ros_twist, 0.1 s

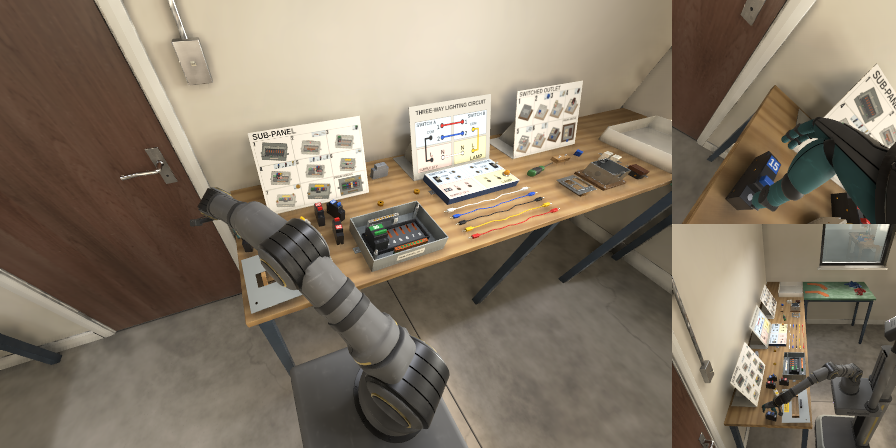R 618 252 95, -1 -1 -100, 98 -20 -1, 72, tips 13 -3 105, 18 81 105, 3 82 105. Base. Camera 15 134 682, 64 -22 -74, -32 -95 0

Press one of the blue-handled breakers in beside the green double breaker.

twist: {linear: {x: 0.000, y: 0.000, z: 0.000}, angular: {x: 0.00, y: 0.00, z: 0.00}}
gripper: {position: 0.072}
thumb: {thumb_x: 0.000, thumb_y: 0.000, thumb_z: 0.000}
index: {index_x: 0.000, index_y: 0.000, index_z: 0.000}
middle: {middle_x: 0.000, middle_y: 0.000, middle_z: 0.000}
cmd_vel: {linear: {x: 0.000, y: 0.000}, angular: {z: 0.00}}
